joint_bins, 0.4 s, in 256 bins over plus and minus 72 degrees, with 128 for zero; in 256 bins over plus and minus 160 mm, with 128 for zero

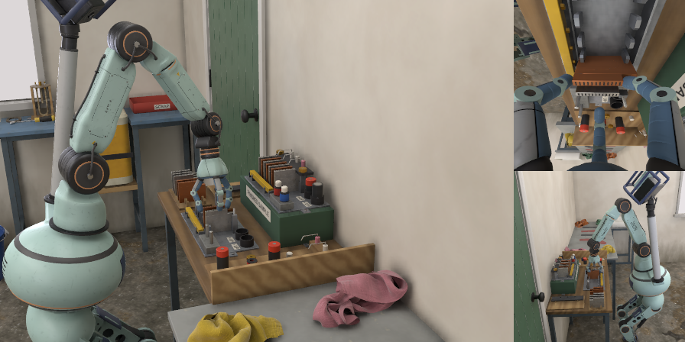R joints -11 9 127 -30 40 64, 341 -6 85, 1 -30 -96, 87 -46 15, 70, tips 0 -51 147, 39 24 147, -28 17 145. Torso joints 214. Base. Camera -87 -1645 782, 31 89 -33, 94 -33 -1

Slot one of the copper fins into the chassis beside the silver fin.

120 122 124 133 140 129 204 128 116 128 141 136 128 108 139 130 128 128 128 128
